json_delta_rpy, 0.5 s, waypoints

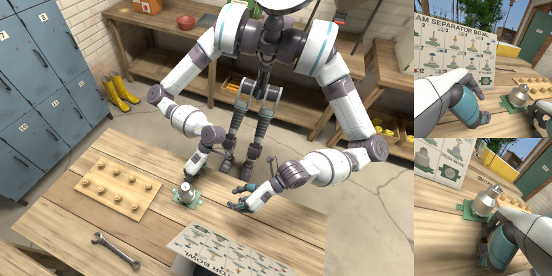R 615 -125 -1, -1 -1 -100, 88 -47 0, 5, tips 24 39 133, 27 74 135, 9 54 86. L 679 81 93, -1 -70 -71, -100 1 0, 19, tips 21 -30 153, 22 -85 155, 9 -54 93. Base. Camera 1013 90 899, -56 -23 -79, -40 92 2

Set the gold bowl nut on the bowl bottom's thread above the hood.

{"right": {"position": {"x": 0.5, "y": -0.5, "z": 24.7}, "rotation": {"roll": 0.0, "pitch": 0.1, "yaw": 4.5}, "grip": 0.00, "thumb": {"thumb_x": 0.2, "thumb_y": 2.8, "thumb_z": -0.8}, "index": {"index_x": 1.0, "index_y": -3.0, "index_z": -1.1}, "middle": {"middle_x": 0.0, "middle_y": 1.1, "middle_z": -4.6}}, "left": {"position": {"x": -0.2, "y": -0.3, "z": -0.1}, "thumb": {"thumb_x": 0.1, "thumb_y": 0.1, "thumb_z": 0.0}, "index": {"index_x": -0.2, "index_y": 0.3, "index_z": -0.1}, "middle": {"middle_x": 0.0, "middle_y": 0.0, "middle_z": 0.1}}}
